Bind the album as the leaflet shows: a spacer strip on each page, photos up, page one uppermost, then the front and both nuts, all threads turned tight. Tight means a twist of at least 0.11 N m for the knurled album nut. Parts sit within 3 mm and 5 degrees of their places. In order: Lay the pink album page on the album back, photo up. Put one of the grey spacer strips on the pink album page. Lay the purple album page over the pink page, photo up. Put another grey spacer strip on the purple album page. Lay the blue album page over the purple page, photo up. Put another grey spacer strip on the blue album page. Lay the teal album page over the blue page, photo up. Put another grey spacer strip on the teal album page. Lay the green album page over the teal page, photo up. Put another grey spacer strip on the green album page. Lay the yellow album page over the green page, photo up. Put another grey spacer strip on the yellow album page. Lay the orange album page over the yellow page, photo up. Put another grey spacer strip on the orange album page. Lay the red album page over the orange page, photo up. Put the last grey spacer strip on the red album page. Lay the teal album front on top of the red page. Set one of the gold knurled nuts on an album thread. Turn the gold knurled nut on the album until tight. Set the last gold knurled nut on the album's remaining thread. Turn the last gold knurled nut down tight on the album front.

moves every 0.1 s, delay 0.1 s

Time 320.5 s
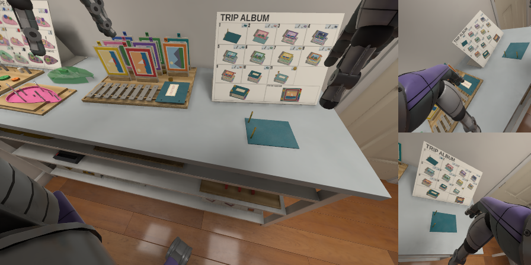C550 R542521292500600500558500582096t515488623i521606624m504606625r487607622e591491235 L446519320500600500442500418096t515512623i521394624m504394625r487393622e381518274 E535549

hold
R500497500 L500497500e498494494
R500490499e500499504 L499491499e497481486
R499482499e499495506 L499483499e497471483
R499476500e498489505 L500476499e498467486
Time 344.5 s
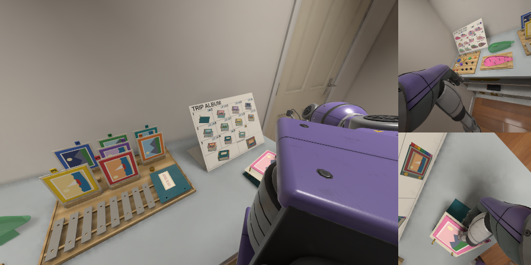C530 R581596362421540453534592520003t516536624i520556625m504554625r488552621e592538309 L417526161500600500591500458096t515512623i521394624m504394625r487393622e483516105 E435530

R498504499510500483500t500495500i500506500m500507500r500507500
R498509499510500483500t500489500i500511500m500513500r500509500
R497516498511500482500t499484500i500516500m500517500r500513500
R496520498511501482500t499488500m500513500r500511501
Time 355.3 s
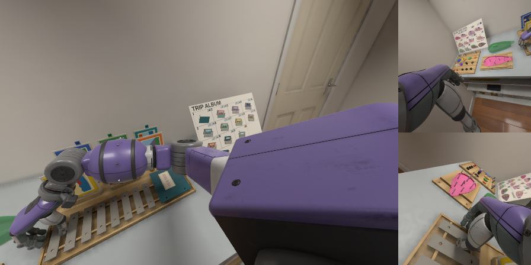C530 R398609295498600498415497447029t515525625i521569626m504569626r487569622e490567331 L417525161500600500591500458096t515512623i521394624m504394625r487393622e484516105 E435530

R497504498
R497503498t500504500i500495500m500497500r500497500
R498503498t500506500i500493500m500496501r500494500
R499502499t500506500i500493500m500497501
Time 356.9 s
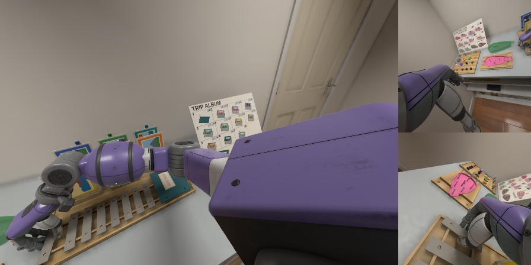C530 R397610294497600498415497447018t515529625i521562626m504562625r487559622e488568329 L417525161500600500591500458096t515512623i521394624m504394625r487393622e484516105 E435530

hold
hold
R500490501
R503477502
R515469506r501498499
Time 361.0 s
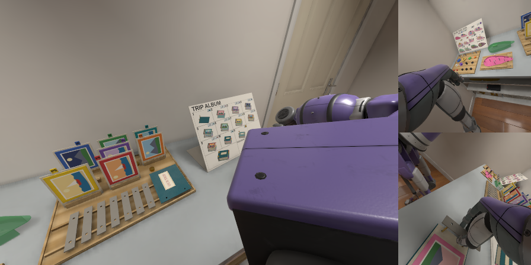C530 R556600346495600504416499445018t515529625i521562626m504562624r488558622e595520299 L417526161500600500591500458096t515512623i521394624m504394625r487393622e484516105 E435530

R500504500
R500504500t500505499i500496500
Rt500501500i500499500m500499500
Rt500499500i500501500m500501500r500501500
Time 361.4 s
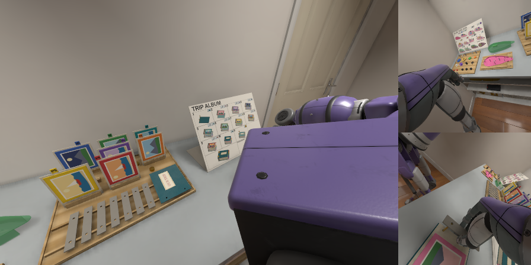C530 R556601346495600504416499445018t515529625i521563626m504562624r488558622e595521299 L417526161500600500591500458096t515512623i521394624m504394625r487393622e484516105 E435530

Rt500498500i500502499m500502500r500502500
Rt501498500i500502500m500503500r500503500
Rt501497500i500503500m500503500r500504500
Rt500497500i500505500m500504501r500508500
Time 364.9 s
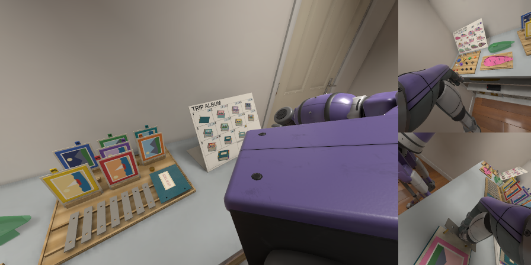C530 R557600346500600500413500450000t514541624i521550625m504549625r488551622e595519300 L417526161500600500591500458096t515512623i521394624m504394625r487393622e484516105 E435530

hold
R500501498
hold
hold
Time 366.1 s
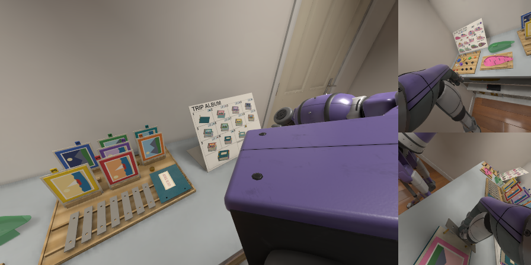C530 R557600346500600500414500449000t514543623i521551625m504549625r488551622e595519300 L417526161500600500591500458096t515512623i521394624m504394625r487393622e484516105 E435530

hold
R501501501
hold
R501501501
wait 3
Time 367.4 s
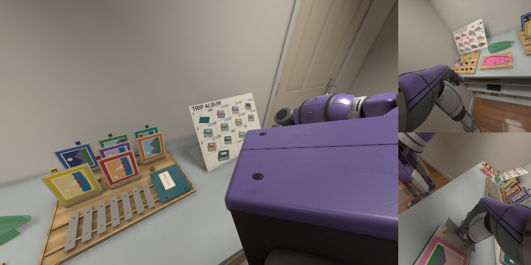C530 R557600346500600501414500449000t514543623i521551625m504549625r488551622e595519300 L417526161500600500591500458096t515512623i521394624m504394625r487393622e484516105 E435530

hold
hold
R500501499
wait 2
R501501499
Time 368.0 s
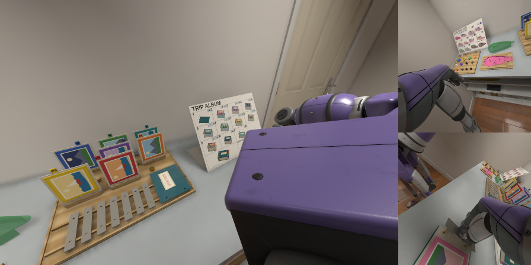C530 R557600345500600501414501449000t514543623i521551625m504549625r488551622e595519299 L417526161500600500591500458096t515512623i521394624m504394625r487393622e484516105 E435530

R501503499
R501505499499500500500
R501504500
R501502500
hold
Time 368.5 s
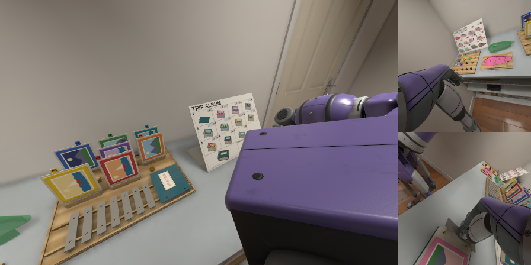C530 R557600345500600500414500449000t514543623i521550625m504549625r488551622e595519300 L417526161500600500591500458096t515512623i521394624m504394625r487393622e484516105 E435530

R501501500
hold
R500501501
hold
R500500501
hold
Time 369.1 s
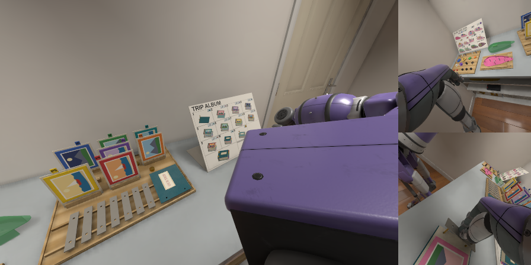C530 R557600346500600500414500449000t514543623i521551625m504549625r488551622e595519300 L417526161500600500591500458096t515512623i521394624m504394625r487393622e484516105 E435530

hold
Rt502507497i500494498
Rt502504499i500496499m501499500
Rt501502499i500497499m501500500
R500498500t501498500i500502500m500505500r499505500
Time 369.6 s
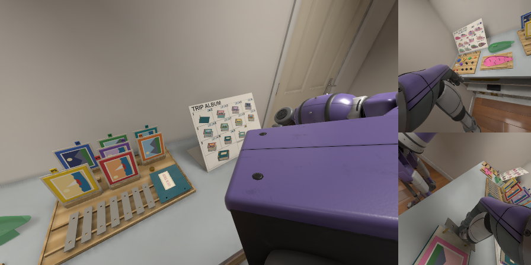C530 R557600346500600500414500449000t514542624i522551626m504549625r488551622e595519300 L417526161500600500591500458096t515512623i521394624m504394625r487393622e484516105 E435530

R500496500t501489501i500514502m500512501r500511500
Rt501483501i500516501m500517502r500514500
R500499500i499515499m500514500r501510499
Rt500491500m500509499r500509500
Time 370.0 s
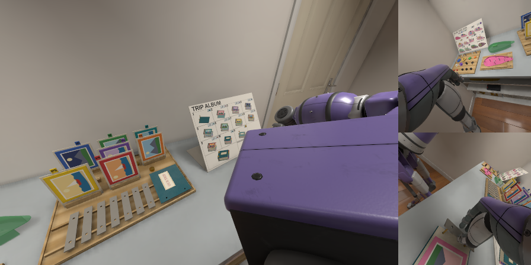C530 R557599346500600500414500449019t515529625i522564627m504563626r488563622e595519300 L417526161500600500591500458096t515512623i521394624m504394625r487393622e484516105 E435530

R500500500499500499500r500506500
R498501502495500494500m500502500
R496503504491499489500
R494505506488498485500
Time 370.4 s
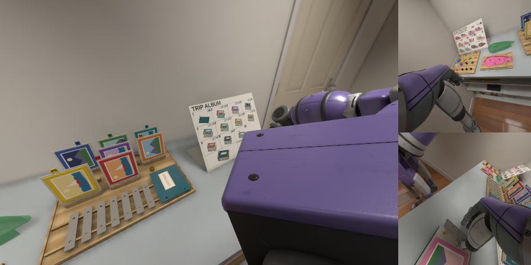C530 R557599346506600495414503449031t515524624i521569625m504569625r488570621e593518302 L417526161500600500591500458096t515512623i521394624m504394625r487393622e483516105 E435530

R494506506487498483500
R497506503490499488500
R500507501495500494500
R502507499498500497500
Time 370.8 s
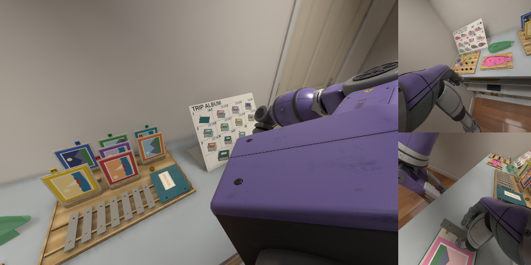C530 R556602347525595479417511446031t515524624i521569625m504570625r488570621e585517315 L417526161500600500591500458096t515512623i521394624m504394625r487393622e484516105 E435530

R502506499t500504500i500498500m500497500r500497500
R501504499t500506500i500496500m500495500r500495500
hold
Rt500505500i500496500m500495500r500495500
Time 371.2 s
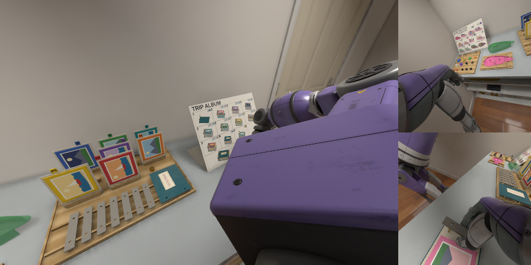C530 R557604347527594478417512446024t515528624i521567625m504566625r488567622e584518317 L417526161500600500591500458096t515512623i521394624m504394625r487393622e484516105 E435530

Rt500504500i500496500m500495500r500495500
Rt500499500i500496500m500501500r500495500
Ri500496500m500501499r500501500
Rt500506498i500500499m500498499r500499500
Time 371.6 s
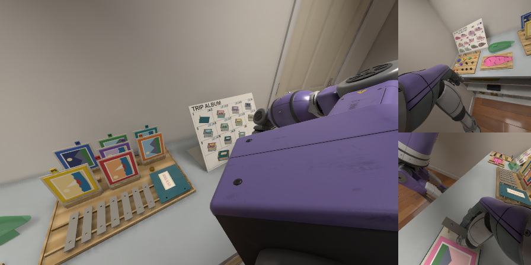C530 R557604347527594479417512446021t515528625i521563625m504564626r488562622e584518317 L417526161500600500591500458096t515512623i521394624m504394625r487393622e484516105 E435530

Rt500512497i500499499m500496499
Rt500511498i500498499
Rt500508498i500496499r500498499
Rm500496499r500497499
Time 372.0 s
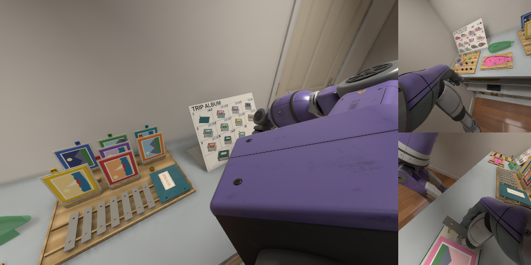C530 R557604347527594479417512446018t516531624i521564625m504564625r487563622e584518317 L417526161500600500591500458096t515512623i521394624m504394625r487393622e484516105 E435530

hold
Rr500499500
hold
hold
R500499500500500502500
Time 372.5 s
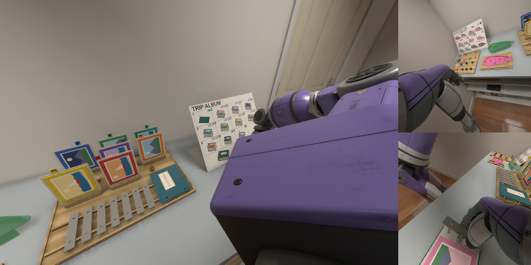C530 R557604347527594479417512446018t516530624i521564625m504563625r487562622e584518317 L417526161500600500591500458096t515512623i521394624m504394625r487393622e484516105 E435530

R501499500500501504500
R502498500501501504500
R502497500501500504500
R501497499501500505500
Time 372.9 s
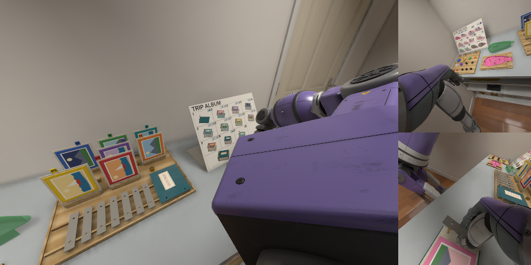C530 R557603347522595479416508446018t516530624i521564625m504563625r487562622e585518316 L417526161500600500591500458096t515512623i521394624m504394625r487393622e483516105 E435530

R501497499502500506500r500498499
R502497499503500507500
R502498499503499507500
R502498499504499507500
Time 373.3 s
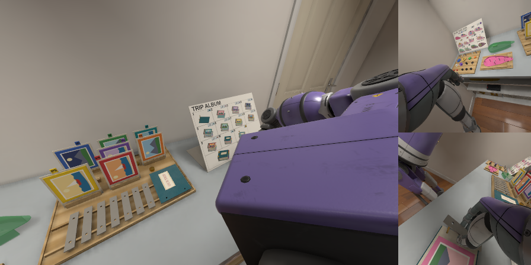C530 R557602346513598482416502446018t516530624i521564625m504563625r487561621e587519312 L417526161500600500591500458096t515512623i521394624m504394625r487393622e484516105 E435530

R502498500504500507500
R502498500503500506500
R501498499502499505500
R501498499502499504500
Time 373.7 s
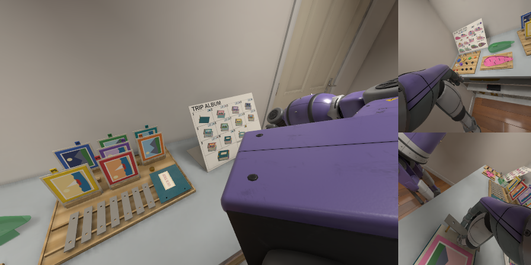C530 R558602346504599487416496446018t516531624i521564625m504563626r487560621e590520308 L417526161500600500591500458096t515512623i521394624m504394625r487393622e483516105 E435530

R501499500502500503500
R500500500501500502500
R500500500
hold
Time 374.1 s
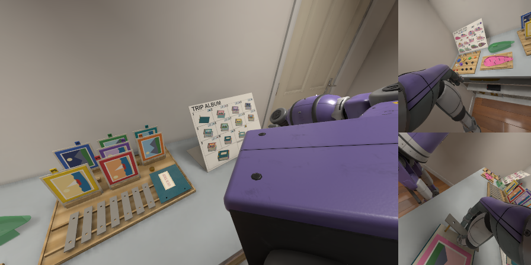C530 R558601346500599489417494445018t516531624i521564625m504563626r487560621e592521307 L417526161500600500591500458096t515512623i521394624m504394625r487393622e484516105 E435530

hold
R500500500500500499500t500510498i500494499m500495498
R499502499501500498500t500511497
R498504499502500498500m501494497
R498504499502500498500
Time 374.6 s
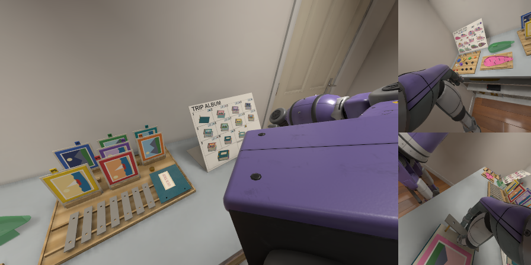C530 R558602346501599490417496445018t516531624i521564625m504563625r487560621e592521307 L417526161500600500591500458096t515512623i521394624m504394625r487393622e484516105 E435530

R499503499502500498500i500493498
R499503499502500498500m500497499
R499502499501501498500
R499501499500503499500
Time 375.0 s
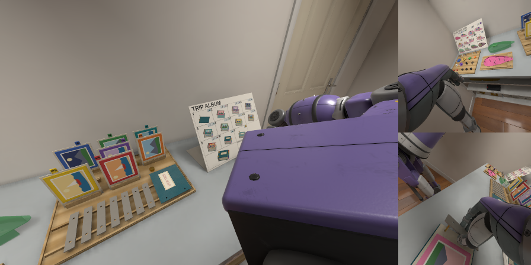C530 R557603346504600493417500445016t515531624i521564626m505561624r487560621e592520306 L417526161500600500591500458096t515512623i521394624m504394625r487393622e484516105 E435530

R498501499500505500500
R497501499500507500500
R497501499500508500500
R498500499500508500500
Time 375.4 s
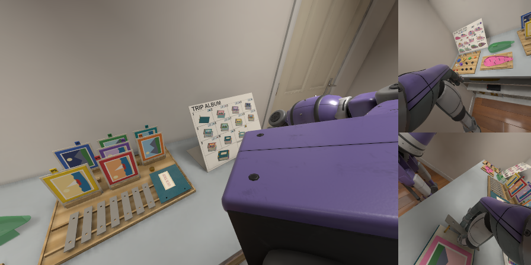C530 R556604345505600493413501451016t515531624i521564626m504561624r487560621e592519305 L417526161500600500591500458096t515512623i521394624m504394625r487393622e484516105 E435530

R498500499500509500500
R498500499500508500500
R498500500500507500500
R498500500500505500500
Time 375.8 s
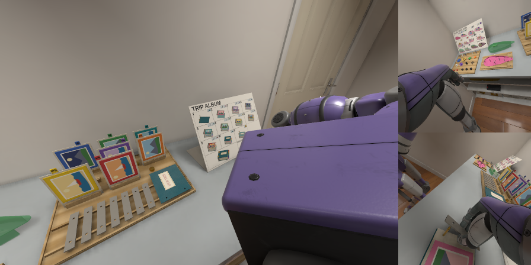C530 R555604345504600492407501462016t515531624i521564625m504561624r487560621e593519302 L417526161500600500591500458096t515512623i521394624m504394625r487393622e484516105 E435530

R499500499500503500500
hold
R500500500
hold
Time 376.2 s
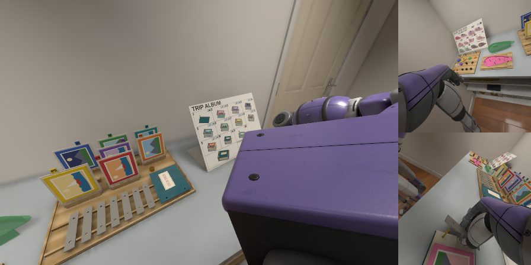C530 R555604345504600492405501467016t515531624i521564625m504561624r487560621e594518301 L417526161500600500591500458096t515512623i521394624m504394625r487393622e484516105 E435530

Rt502510498
R500501500501500502500
R501501499502501505500t502509498i499493498m500498500
R503502498504501508500t501508498
R503503498505502511500e509513484
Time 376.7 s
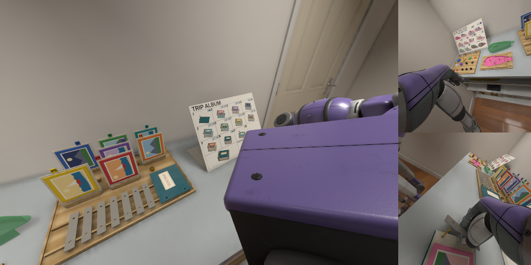C530 R555604345500600493405498468016t516532624i521564625m504561625r487560621e595520300 L417526161500600500591500458096t515512623i521394624m504394625r487393622e484516105 E435530

R503504498506502513500i500496499m500495498
R503504498506502513500i500498499
R502503499505501511500
R501502499504501508500
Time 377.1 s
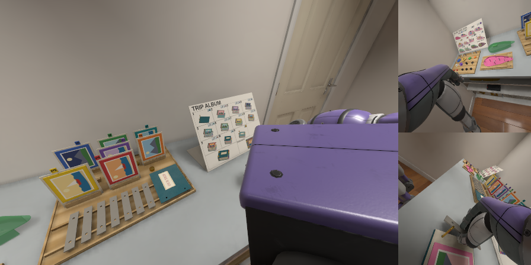C530 R556605344482598502406483470013t516533624i521560624m504562625r487560621e599527292 L417525161500600500591500458096t515512623i521394624m504394625r487393622e484516105 E435530

R501501499502501504500
R501498500
R501495501
R500494500
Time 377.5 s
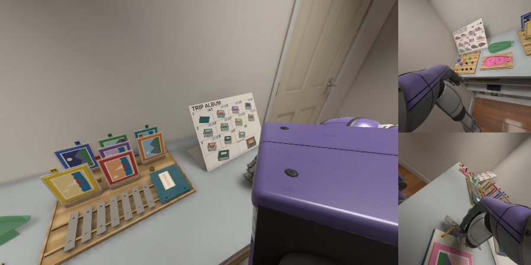C530 R556605344475597506407477470012t516534624i521560624m504562625r487560621e600531289 L417525161500600500591500458096t515512623i521394624m504394625r487393622e484516105 E435530

R500494500499500500500
R500494500498500500500m500498500
R500494500t500504499i500496499m500501501
R500495500499500500500
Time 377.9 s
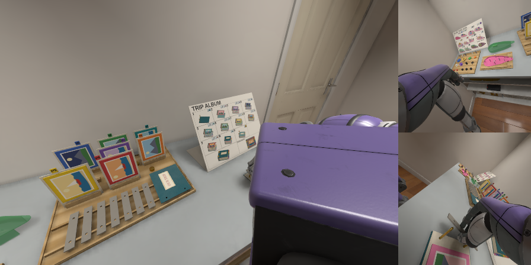C530 R556603344475597504407477470010t516535624i521561624m504558624r487560621e600529289 L417525161500600500591500458096t515512623i521394624m504394625r487393622e483516105 E435530

R500495500t500505499
hold
R500498500i500495499
Rm500499500
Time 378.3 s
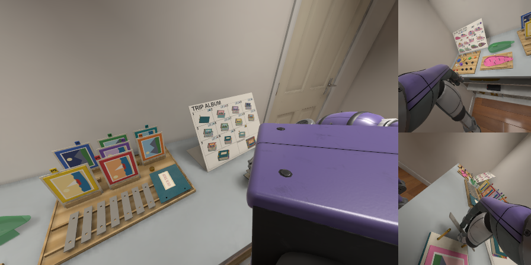C530 R556601344475597503407477470010t516535624i521561625m504559625r487560621e600528289 L417525161500600500591500458096t515512623i521394624m504394625r487393622e483516105 E435530

hold
hold
R500500500500499499500t500506499
R500500500500498499500
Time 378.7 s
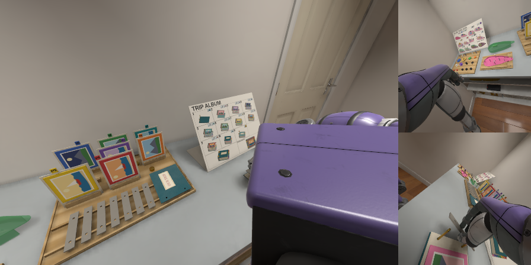C530 R556601344475597503407477470010t516535624i521561625m504558625r487560621e600528289 L417525161500600500591500458096t515512623i521394624m504394625r487393622e484516105 E435530

R500500501501496499500i500494499m500499500
R501500501501494499500
R502500502500492500500
R503500502500491500500t500507498i499493498m500499500e496499513
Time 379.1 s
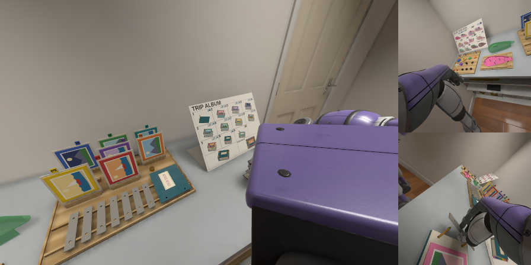C530 R556601344476597503409478465009t516535625i521561626m504557625r487560621e600528291 L417525161500600500591500458096t515512623i521394624m504394625r487393622e484516105 E435530

R503500502500490500500
R502500502500490500500
R502500502500491499500
R502500502500493499500
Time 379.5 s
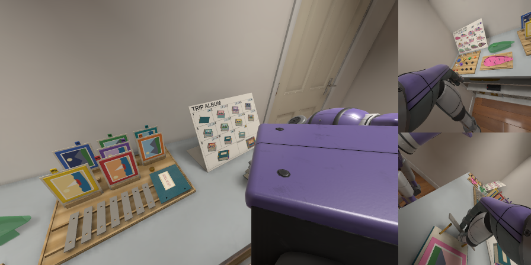C530 R557601345475597499415478452008t515535624i521561626m504556625r487560621e598529296 L417526161500600500591500458096t515512623i521394624m504394625r487393622e484516105 E435530

R501500501500495500500
R501500501500496500500
hold
hold
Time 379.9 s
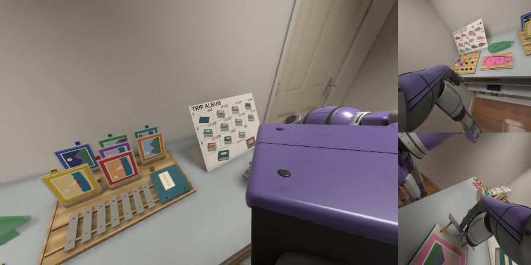C530 R558601346476597497419478445008t515535624i521561626m504556625r487560621e597529299 L417526161500600500591500458096t515512623i521394624m504394625r487393622e484516105 E435530

hold
hold
R499501499
R499502499
Rt501505499i500495499
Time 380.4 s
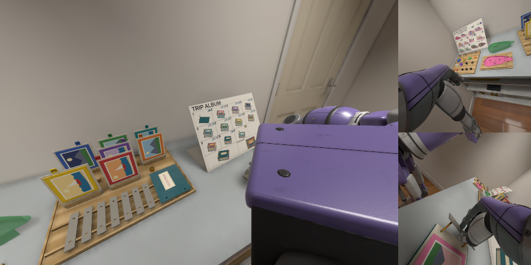C530 R558602345476597497419478445008t515535624i521561626m504556625r487560621e596529300 L417526161500600500591500458096t515512623i521394624m504394625r487393622e484516105 E435530

Rt500502500i500498500
Rt500499500i500501500m500501500r500501500
Rt500499500i500502500m500502500r500502500
Rt500498500i500502500m500503500r500503500
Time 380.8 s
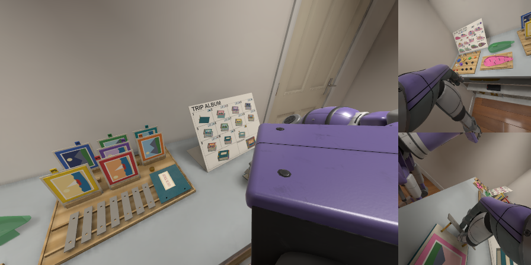C530 R558602345476597497419478445010t515534625i521561626m504557625r487561621e597529300 L417526161500600500591500458096t515512623i521394624m504394625r487393622e484516105 E435530

Rt500497500i500503500m500503500r500503500
Rt500494500i500505500m500507501r500506500
Rt500490500i500509500m500511501r500510500
Ri500506500r500507500
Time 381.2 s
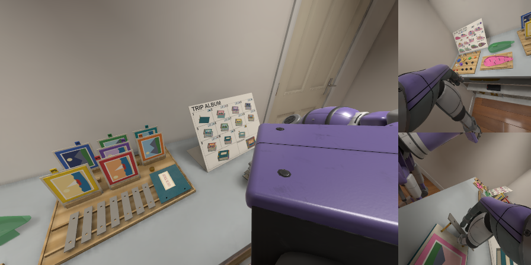C530 R558602345476597497419478445020t515530625i521566626m504563625r487566621e596529300 L417526161500600500591500458096t515512623i521394624m504394625r487393622e484516105 E435530

Rm500506500
hold
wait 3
R500501501
R496502504499500495500
